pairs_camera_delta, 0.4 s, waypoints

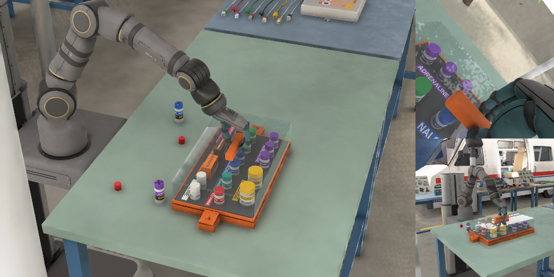R 70 18 1734, 0 83 56, 95 18 -27, 13, tips 14 26 104, 18 51 105, 4 52 105. Camera 1120, -1 -82 -58

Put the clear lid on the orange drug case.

position x=-1 y=+4 z=+3 rotation rx=+0.0 ry=-0.4 rz=-0.3 grip=-13 thumb thumb_x=+3 thumb_y=+20 thumb_z=-7 index index_x=-1 index_y=-13 index_z=-5 middle middle_x=+0 middle_y=-7 middle_z=-3
